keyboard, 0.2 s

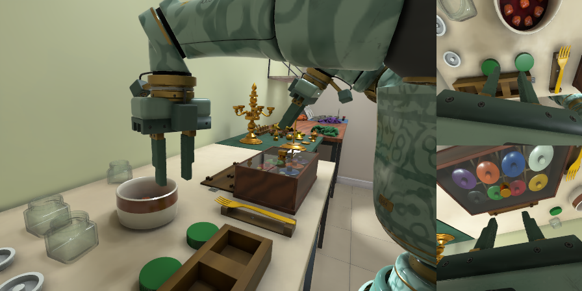R 191 74 618, -40 88 26, -55 0 -84, 48. L -68 129 342, 0 100 0, 78 0 62, 34. Base. Camera 265, 1 22 97, 100 -3 0

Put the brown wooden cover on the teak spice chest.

esc
